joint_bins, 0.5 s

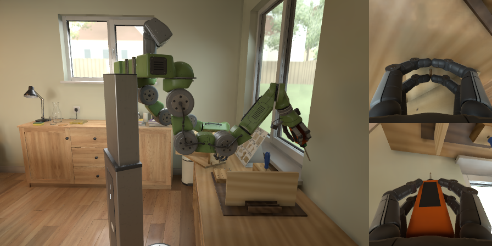R joints 25 9 65 69 57 -140 -39, 589 -420 1102, 53 -19 -83, 34 94 1, 29, tips 19 -22 145, 18 23 144, -18 26 146, -18 -25 146. L joints -2 39 26 18 29 -99 39, 652 185 769, 0 3 -100, -99 -11 0, 0, tips 18 8 130, 18 -5 130, -18 -8 131, -18 9 131. Torso joints 684. Base. Camera -334 -966 1362, 49 85 -20, 87 -50 1

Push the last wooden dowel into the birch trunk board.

128 128 128 128 128 128 128 29 128 128 128 128 128 128 128 128 128 128 128 128 128 131 122 127 126 133 126 0 128 128 128 128 128 128 128 128 128 128 128 128 128 128 128 128
